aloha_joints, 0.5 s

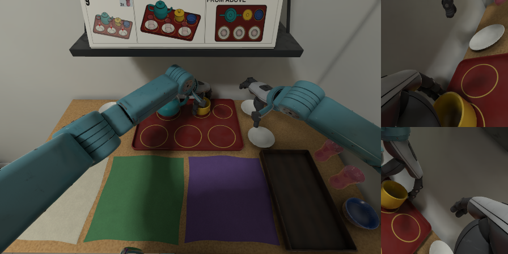R joints 51 47 -51 113 26 -63 47, 573 -203 113, 25 5 -97, 95 17 26, 96, tips 15 -31 112, 21 124 112, 5 125 113. L joints 69 -2 -61 49 42 -50 11, 651 -46 46, 7 -4 -100, -82 57 -8, 88, tips 15 5 125, 21 -98 126, 4 -98 125. Torso joints 283. Base. Head 0 52. Camera 153 0 531, 61 0 -79, 0 -100 0
[1.211, -0.028, -1.067, 0.857, 0.733, -0.869, 0.186, 0.91, 0.015, 0.005, 0.125, 0.021, -0.098, 0.126, 0.004, -0.098, 0.125, 0.895, 0.819, -0.889, 1.964, 0.460, -1.106, 0.822, 1.00, 0.015, -0.031, 0.112, 0.021, 0.124, 0.112, 0.005, 0.125, 0.113, 0.283, 0.000, 0.000, 0.000, 0.001, 0.909]

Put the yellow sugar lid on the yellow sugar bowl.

[1.150, 0.078, -1.053, 1.099, 0.640, -0.856, 0.296, 0.90, 0.015, 0.002, 0.125, 0.021, -0.097, 0.126, 0.004, -0.098, 0.125, 0.895, 0.819, -0.889, 1.965, 0.460, -1.107, 0.822, 1.00, 0.015, -0.031, 0.111, 0.021, 0.124, 0.112, 0.005, 0.125, 0.113, 0.283, 0.000, 0.000, 0.000, 0.002, 0.908]
